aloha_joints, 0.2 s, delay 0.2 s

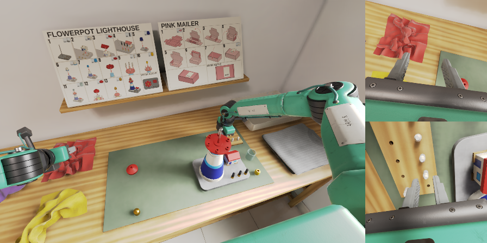R joints 85 44 -123 73 -82 54 118, 648 -389 857, 0 0 -100, -100 0 0, 26. L joints 97 64 -121 124 25 -58 91, 600 328 1047, 74 6 -67, 8 -100 0, 61. Torso joints 758. Base. Head -15 44. Camera 136 -21 1553, 70 -19 -69, -26 -97 0
[1.698, 1.125, -2.115, 2.162, 0.441, -1.007, 1.597, 0.55, 1.486, 0.764, -2.147, 1.281, -1.432, 0.941, 2.060, 0.23, 0.758, 0.000, 0.000, 0.000, -0.259, 0.763]

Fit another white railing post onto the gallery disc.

[1.698, 1.124, -2.115, 2.161, 0.441, -1.006, 1.597, 0.55, 1.478, 0.760, -2.147, 1.275, -1.436, 0.932, 2.062, 0.23, 0.758, 0.000, 0.000, 0.000, -0.258, 0.763]
